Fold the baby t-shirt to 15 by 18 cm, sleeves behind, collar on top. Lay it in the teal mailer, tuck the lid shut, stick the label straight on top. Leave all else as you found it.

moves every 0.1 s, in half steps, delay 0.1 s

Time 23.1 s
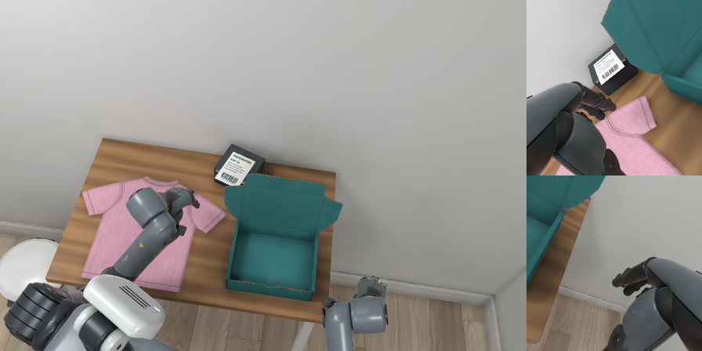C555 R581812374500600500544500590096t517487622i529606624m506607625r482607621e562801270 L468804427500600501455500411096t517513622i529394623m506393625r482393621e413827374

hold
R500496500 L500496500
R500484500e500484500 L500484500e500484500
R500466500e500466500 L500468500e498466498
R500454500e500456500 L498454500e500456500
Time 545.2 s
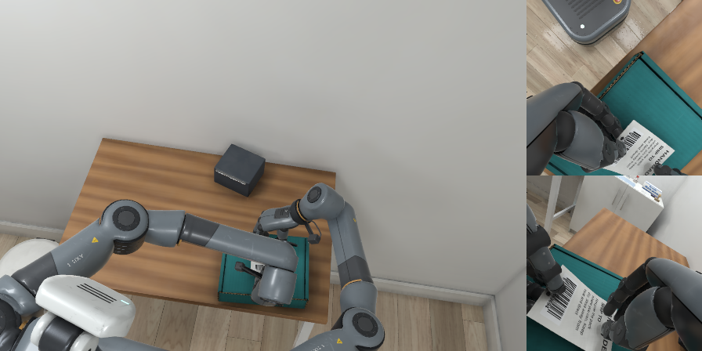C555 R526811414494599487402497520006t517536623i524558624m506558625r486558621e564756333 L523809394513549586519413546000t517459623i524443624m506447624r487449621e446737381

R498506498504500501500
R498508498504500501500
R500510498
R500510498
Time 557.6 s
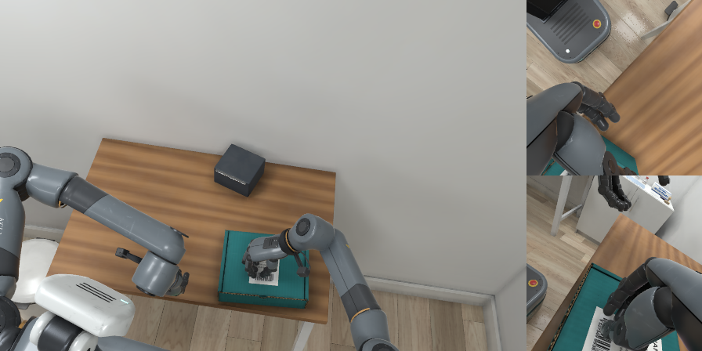C555 R520814395496599488402498520006t516536623i524558624m506558624r486558621e571754318 L468789391524545586512410543063t517493624i527414625m506414625r484414621e391719397

R525502499
R517506498
R508510500
R502510500
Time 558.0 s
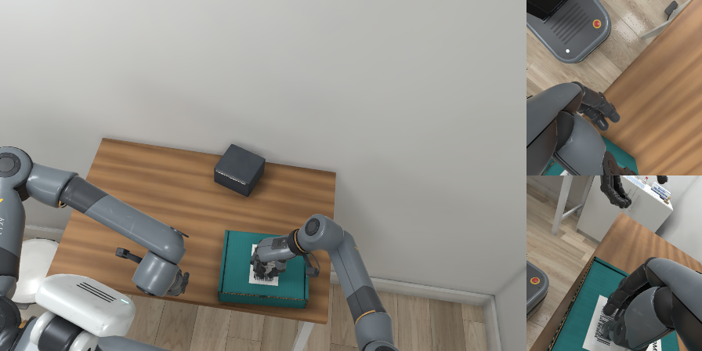C555 R525815394496599488402498520006t516536623i524558624m506558624r486558621e572753317 L468789391524545586512410543063t517493624i527414625m506414625r484414621e391719397

R500510500
R500508500
R500506500
hold
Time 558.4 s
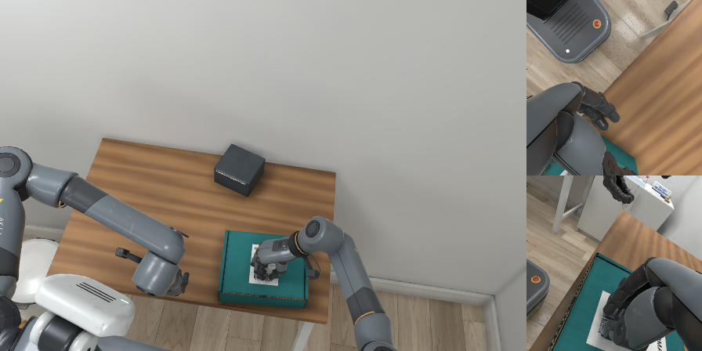C555 R525817394496599487402498520006t516536623i524558624m506558624r486558621e571754317 L468789391524545586512410543063t517493624i527414625m506414625r484414621e391719397

hold
Rm500500501
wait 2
R500498500
R502492500m500501501
R502488498
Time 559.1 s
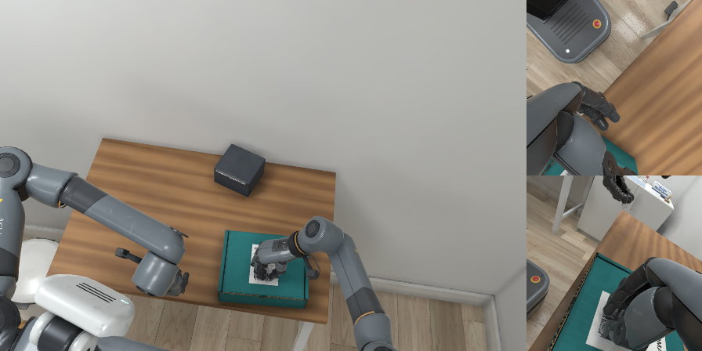C555 R525816395496599488402498520006t516536623i524558624m506558625r486558621e572754317 L468789391524545586512410543063t517493624i527414625m506414625r484414621e391719397

R504486499
R515490499m500500499
R523494499
R527498498
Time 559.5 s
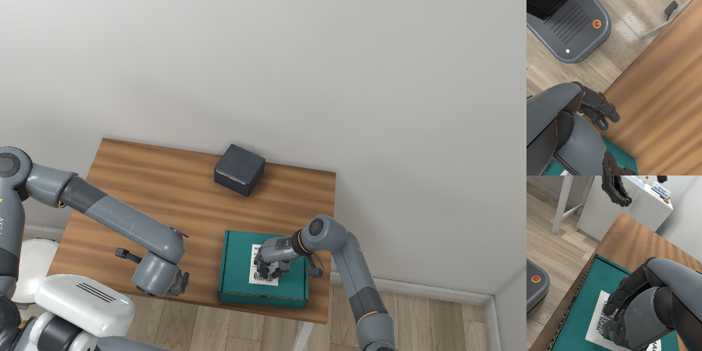C555 R528814394496599488402498520006t516536623i524558624m506558624r486558621e572753316 L468789391524544586512410543063t517493624i527414625m506414625r484414621e391719397

R527502498
R518506500
R508510500
R502510498
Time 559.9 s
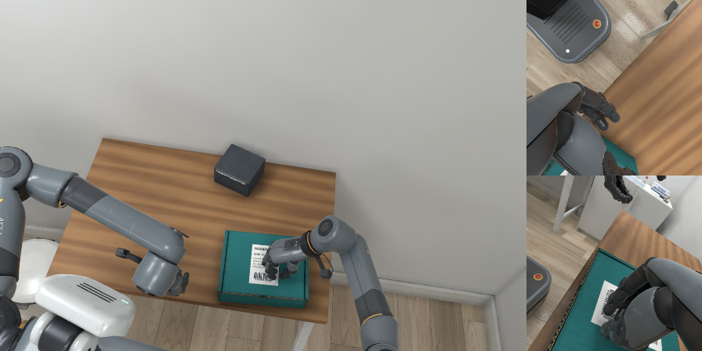C555 R532815394495599488402498520006t516536623i524558624m506558624r486558621e572753315 L468789391524545586512410543063t517493624i527414625m506414625r484414621e391719397

R500510500
R500508500
R500506500
R498504500
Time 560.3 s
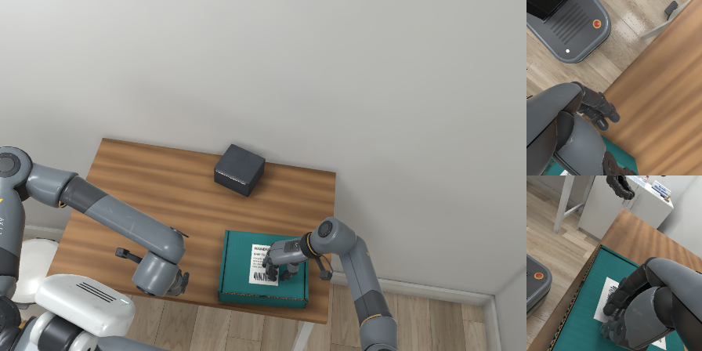C555 R532817394496599488402498520006t516536623i524558624m506557624r486558621e572754316 L468789391524545586512410543063t517493624i527414625m506414625r484414621e391719397

hold
Rm500501501
hold
R500496500
R500490500m500502502
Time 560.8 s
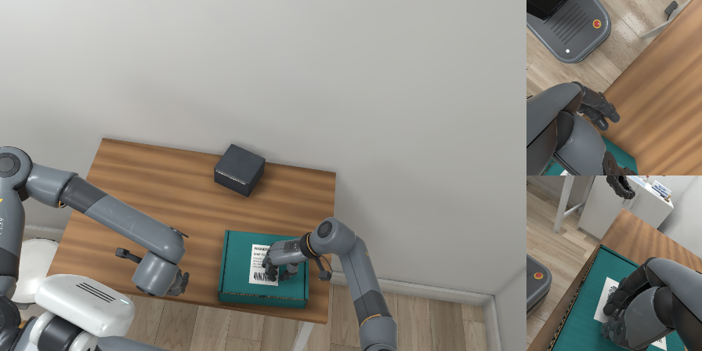C555 R532817394496599488402498520005t516536623i524558624m506557624r486558621e572754316 L468789391524544586512410543063t517493624i527414625m506414625r484414621e391719397

R501486504m500501501
R502486511
R502490521m500499499
R499496531
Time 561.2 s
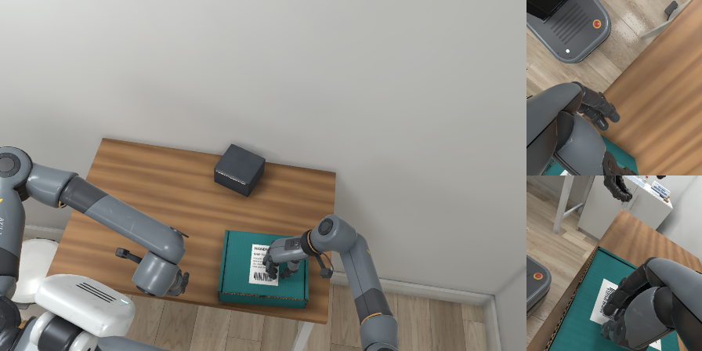C555 R533814396496599488402498520006t516536623i524558624m506558625r486558621e572753318 L468789391524544586512410543063t517493624i527414625m506414625r484414621e391719397

R501498535
R502498537
R503500535
R501502533
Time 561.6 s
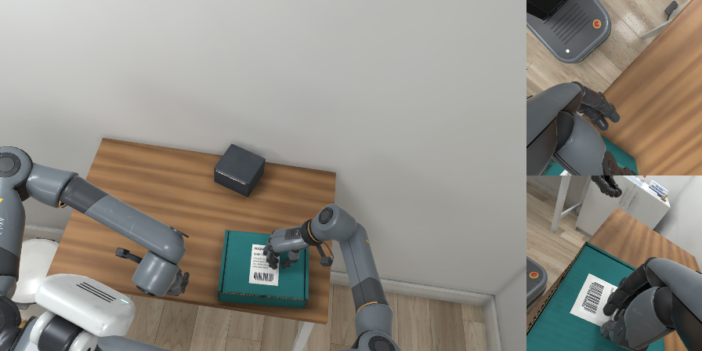C555 R533814402496599487402498520006t516536623i524558624m506558624r486558621e569754323 L468789391524545586512410543063t517493624i527414625m506414625r484414621e391719397

R501506525
R501510515
R501510506
R500508502
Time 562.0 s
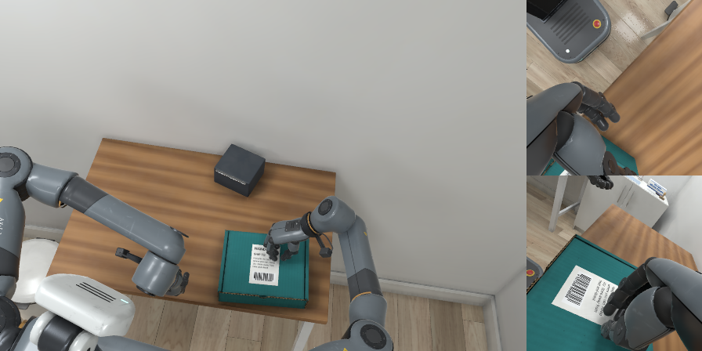C555 R533816408496599487402498520006t516536623i524558624m506558624r486558621e566756329 L468789391524545586512410543063t517493624i527414625m506414625r484414621e391719397

R500508500
R500506500
R500504498
hold
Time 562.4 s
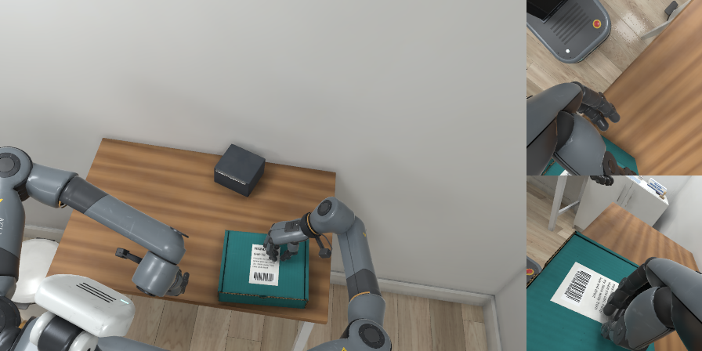C555 R533817408496599488402498520005t516536623i524558624m506557624r486558621e566756329 L468789391524544586512410543063t517493624i527414625m506414625r484414621e391719397

Rm500501501
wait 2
R500498500
R500492500
R500482500m500501501
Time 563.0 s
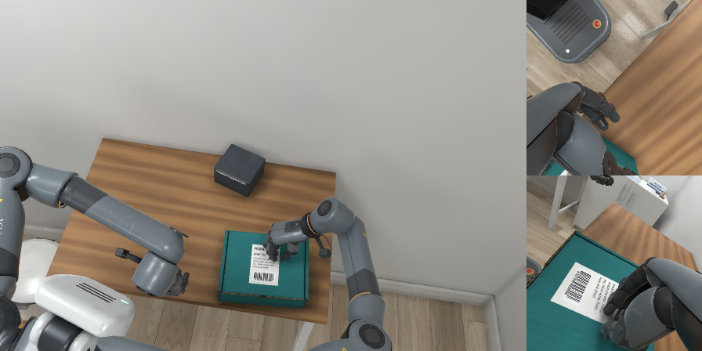C555 R533816408496599488402498520006t516536623i524558624m506558625r486558621e566756329 L468789391524545586512410543063t517493624i527414625m506414625r484414621e391719397

R500472500
R502464498
R504464499m500499499
R504478499
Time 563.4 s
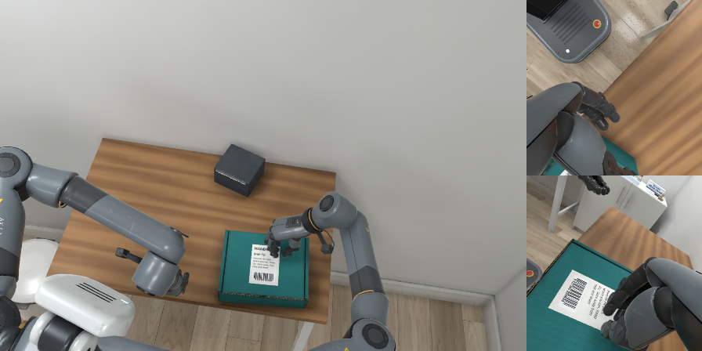C555 R534810408496599488402498520006t516536623i524558624m506558625r486558621e567754328 L468789391524545586512410543063t517493624i527414625m506414625r484414621e391719397

hold
R500498500
hold
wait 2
R504480501t500494500i501506500m500507500r499506500 L496498499t500506500i501493500m500493500r499493500
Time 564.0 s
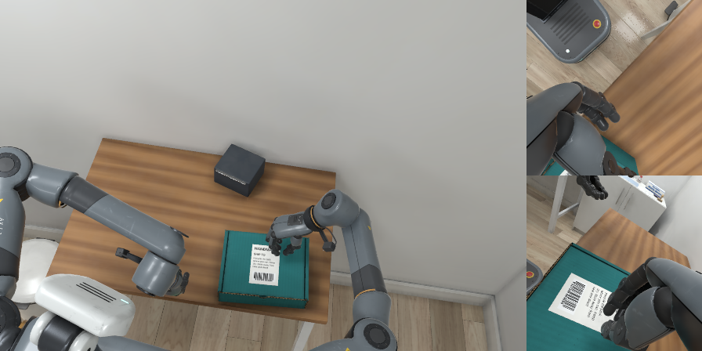C555 R534808408496599488402498520005t516536623i524558624m506557624r486558621e568753328 L468789391524545586512410543063t517493624i527414625m506414625r484414621e391719397

R510460500t500489500i501512500m500512500r499509500 L493496496t500512500i501488500m500488500r499487500
R516454499t500484500i502516500m500515500r499514500 L491494496t500515499i502484499m500483500r499486499
R523458499t500482500i502518500m500516500r499516501 L491492496t500514498i501487499m500485500r499488500
R529458500t500481500i502518500m500518500r498519501 L493492496
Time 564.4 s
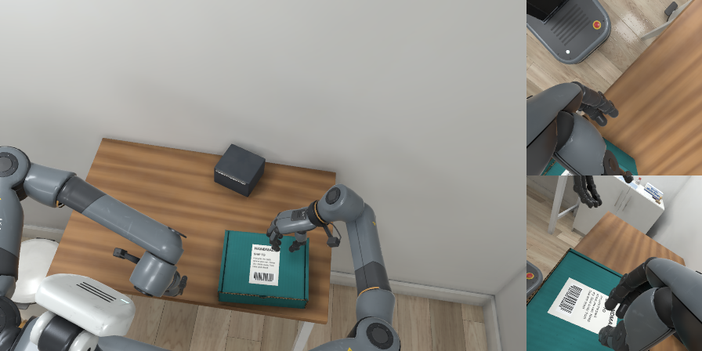C555 R537800408496599488402498520031t516523624i526571624m506570624r485569621e569749327 L466788390524545586512410543091t517507624i529399625m506399625r483401621e389719397

R533460501t500481500i502518500m500519500r499515501 L492494498i500497499r499494500
R533462501t500482500i502517500m500519500r498519500 L490494498
R533462501t501484500i502517500m500518500r499516499 L491494496
R533466501t501485499i501514499m500516500r498519499 L493494496
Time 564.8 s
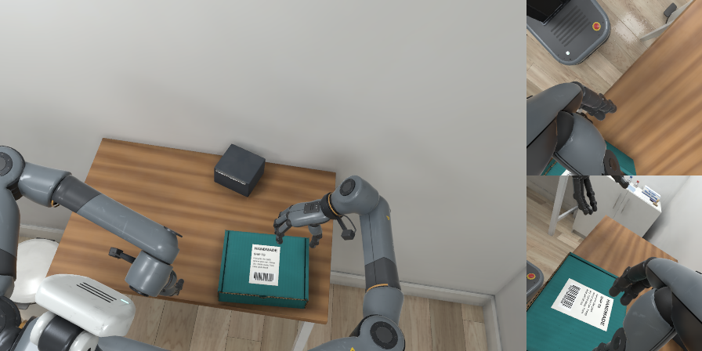C555 R544791408496599488402498520077t516500624i528594625m506594625r483591622e570745327 L464787390524544586512410543096t517512622i529397624m506393625r482393621e387718397

R533470501t500489498m500511500 L493494496
R527474500t500494498i500504499 L494496499
R522480501 L494496499
R516486501 Le498490498
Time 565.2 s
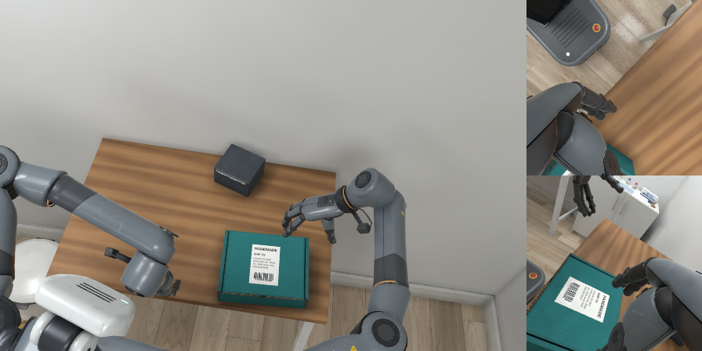C555 R550785408496599488402498520096t517487622i529606624m506607625r482606621e570742328 L463786389524545586512410543096t517512622i529397624m506393625r482393621e386717396

R510492500 L498498500
R504496499
hold
hold
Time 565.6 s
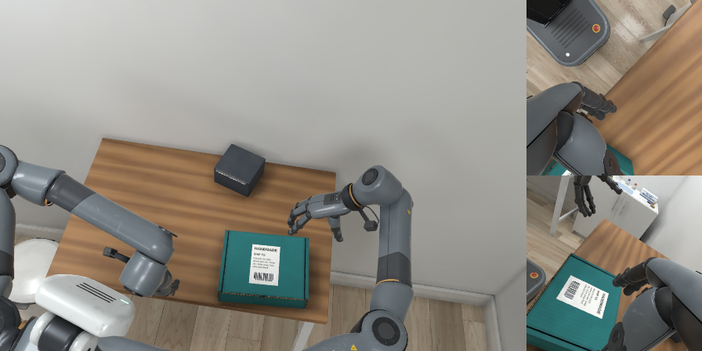C555 R552784408496599488402498520096t517487622i529606623m506607625r482607621e570742328 L463785389524544586512410543096t517512622i529397624m506393625r482393621e386716396

hold
hold
hold
L498500498
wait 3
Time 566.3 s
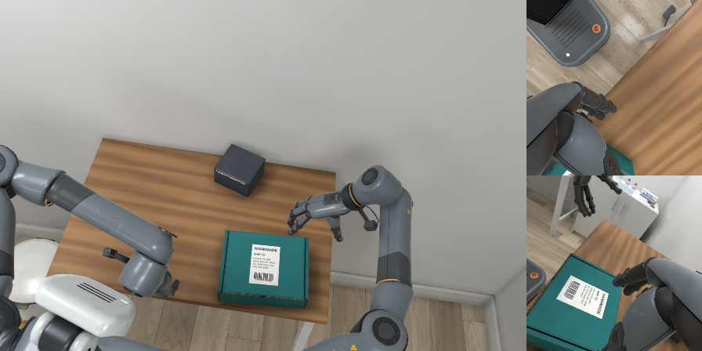C555 R552784408496599488402498520096t517487622i529606623m506607625r482607621e570742328 L462785389524545586512410543096t517512622i529397624m506393625r482393621e386716396

hold
hold
hold
hold
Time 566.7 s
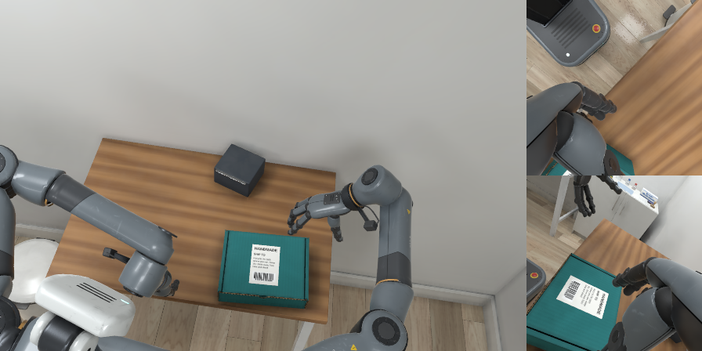C555 R552784408496599488402498520096t517487622i529606623m506607625r482607621e570742328 L462785389524545586512410543096t517512622i529397624m506393625r482393621e386716396

hold
hold
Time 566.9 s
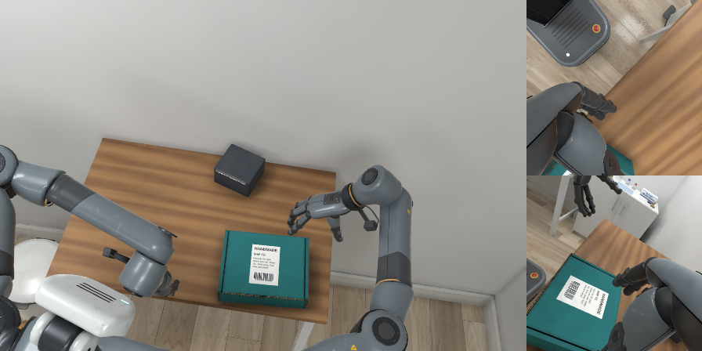C555 R552784408496599488402498520096t517487622i529606623m506607625r482607621e570742328 L462785389524545586512410543096t517512622i529397624m506393625r482393621e386716396

hold
hold
hold
hold
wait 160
done
